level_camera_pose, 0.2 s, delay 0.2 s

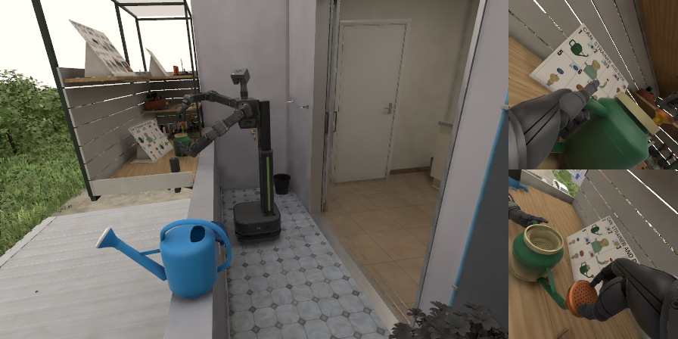R -645 345 2258, 0 100 0, -75 0 -66, 21, tips 14 16 105, 13 62 106, 5 37 62, -8 34 56, -18 33 50. L -595 495 1999, -10 -1 100, 100 1 10, 0, tips 57 -79 67, 19 -36 49, 4 -35 44, -10 -35 44, -24 -39 53. Base. Camera 594, -2 34 94, 100 5 0
R339586814500600500425500434021t500500500i500500500m500500500r500500500l500500500 L351624750490499600600501510000t500500500i500500500m500500500r500500500l500500500 B500500500

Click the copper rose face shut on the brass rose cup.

R339585814500600500425500434039t499486500i500514500 L351624750491500600600500509000t496498500i500498498m500497499r500499498l500500498
